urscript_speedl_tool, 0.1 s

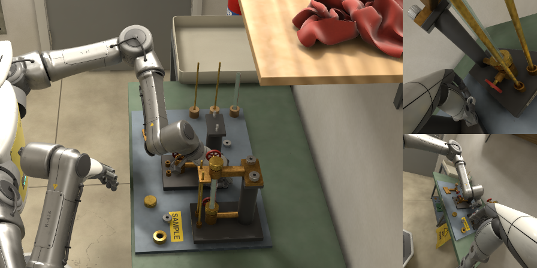R -219 1175 1026, 0 100 0, 70 0 71, 104, tips 9 -10 133, 25 112 135, 7 113 135, -11 113 131. L 109 1417 1291, 3 98 17, -99 0 13, 7, tips 17 -36 122, 18 -70 123, 7 -48 71, -11 -45 63. Base. Camera 1472, 3 68 73, 100 -5 0

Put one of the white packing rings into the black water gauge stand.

speedl(in_tool([0.004, 0.002, -0.001, 0.00, 0.00, 0.00]), a=5) # right
rq_move(0) # right
set_thumb([0.000, 0.000, 0.000]) # right
set_index([0.000, 0.000, 0.000]) # right
set_middle([0.000, 0.000, 0.000]) # right
set_ring([0.000, 0.000, 0.000]) # right
speedl(in_tool([-0.086, 0.206, -0.101, 0.09, 0.00, 0.38]), a=5) # left
rq_move(255) # left
set_thumb([0.000, 0.000, 0.000]) # left
set_index([0.000, 0.000, 0.000]) # left
set_middle([0.000, 0.000, 0.000]) # left
set_ring([0.000, 0.000, 0.000]) # left
set_base([0.000, 0.000, 0.00])
